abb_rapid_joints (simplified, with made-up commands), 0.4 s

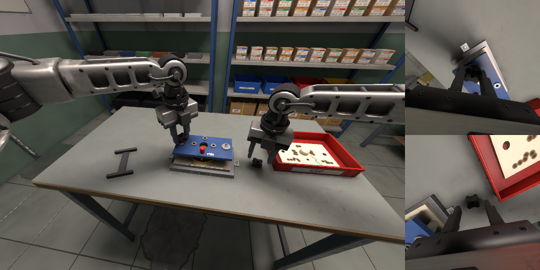R joints 102 45 -108 107 -84 79 -99, 430 -184 50, 0 0 -100, -37 -93 0, 52. L joints 100 26 -96 91 -81 88 -76, 462 81 103, 0 0 -100, 63 -78 0, 31. Torso joints 367. Base. Head 1 40. Camera 125 2 400, 76 2 -64, 2 -100 0
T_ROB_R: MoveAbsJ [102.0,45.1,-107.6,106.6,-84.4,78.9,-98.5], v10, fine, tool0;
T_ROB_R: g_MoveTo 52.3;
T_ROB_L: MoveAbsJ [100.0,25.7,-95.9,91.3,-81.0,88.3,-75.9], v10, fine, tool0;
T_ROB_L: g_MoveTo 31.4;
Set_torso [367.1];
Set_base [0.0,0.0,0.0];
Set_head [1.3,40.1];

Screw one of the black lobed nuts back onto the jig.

T_ROB_L: MoveAbsJ [98.1,25.9,-93.5,91.6,-82.9,89.8,-130.5], v30, fine, tool0;
T_ROB_L: g_MoveTo 21.6;
Set_base [-0.1,0.0,0.0];
